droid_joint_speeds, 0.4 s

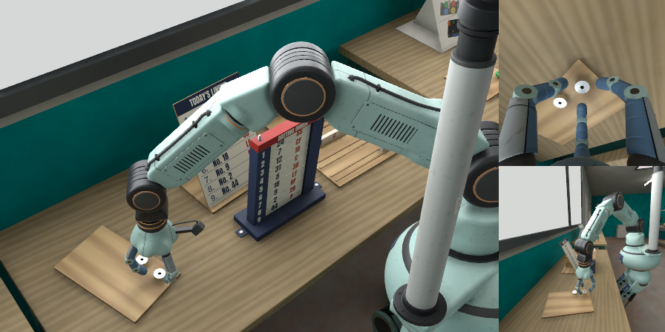R joints -52 55 77 -9 44 -64, 348 478 44, 0 -1 -100, -53 85 0, 49, tips 0 -33 146, 28 17 146, -28 16 147. Torso joints 282. Base. Camera -317 796 1036, 55 -47 -69, -62 -78 3

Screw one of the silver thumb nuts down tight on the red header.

[0.01, 0.09, -0.02, -0.01, -0.06, 0.01, 0.71, 0.000, 0.009, 0.000, -0.004, -0.003, 0.000, 0.003, -0.001, 0.000, 0.000, 0.000, 0.000, 0.000]
